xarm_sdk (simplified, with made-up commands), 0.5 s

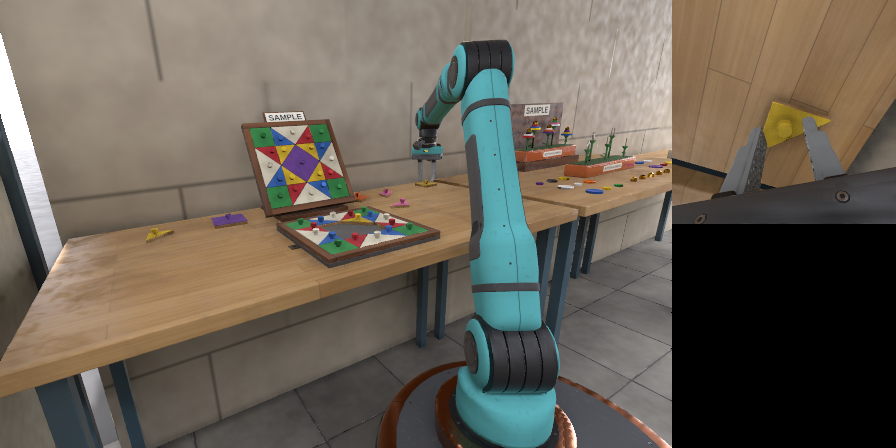R 668 -545 36, 0 0 -100, 91 41 0, 36. Camera -183 603 286, 75 -60 -29, -63 -77 -4
arm.set_servo_cartesian([668.0, -544.9, 35.6, 180.0, 0.1, 114.0])
arm.set_gripper_position(278)

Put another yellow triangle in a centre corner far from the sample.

arm.set_servo_cartesian([668.6, -545.2, 23.5, 180.0, 0.0, 114.0])
arm.set_gripper_position(92)
